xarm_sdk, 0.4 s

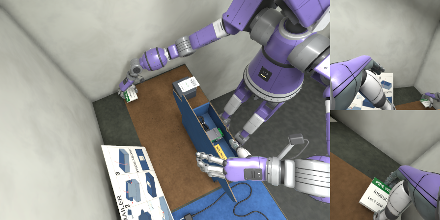R 544 -513 41, -2 1 -100, 97 -23 -2, 69, tips 16 5 124, 21 89 125, 4 89 125, -12 88 122. L 496 131 475, -2 -77 -64, -95 21 -22, 96, tips 15 12 123, 21 -106 124, 4 -106 125, -13 -107 122. Base. Camera 655 186 1020, -20 -42 -89, -80 60 -10
right.set_servo_cartesian([544.0, -512.8, 41.4, -179.0, -0.4, 76.7])
right.set_gripper_position(610)
right.move_thumb(15.8, 4.7, 124.5)
right.move_index(20.8, 88.7, 125.5)
right.move_middle(3.9, 88.6, 125.0)
right.move_ring(-12.3, 88.5, 121.6)
left.set_servo_cartesian([495.7, 131.0, 475.4, -161.0, -47.2, -116.8])
left.set_gripper_position(850)
left.move_thumb(15.0, 12.0, 123.1)
left.move_index(21.1, -105.6, 124.2)
left.move_middle(4.0, -106.2, 125.3)
left.move_ring(-12.6, -106.9, 121.5)
base.move(0.0, 0.0, 0.0)

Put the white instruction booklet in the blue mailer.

right.set_servo_cartesian([545.4, -451.7, 93.5, -169.5, -13.3, 75.3])
right.set_gripper_position(482)
right.move_thumb(15.8, 23.6, 123.4)
right.move_index(20.3, 77.9, 125.5)
right.move_middle(4.1, 82.1, 124.2)
right.move_ring(-12.0, 85.9, 121.7)
left.set_servo_cartesian([495.7, 131.2, 475.3, -161.0, -47.2, -116.7])
base.move(-0.2, 0.3, 0.0)
